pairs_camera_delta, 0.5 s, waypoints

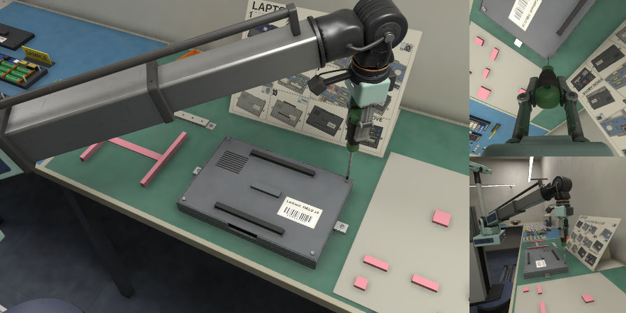R 240 -59 869, 6 67 74, -20 -72 66, 31. Base. Camera 820, -6 -67 -74

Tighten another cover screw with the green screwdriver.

position x=+2 y=+1 z=-1 rotation rx=-4.8 ry=-53.6 rz=-59.2 grip=-9 | base forward=+0 left=+0 turn_left=+0.0
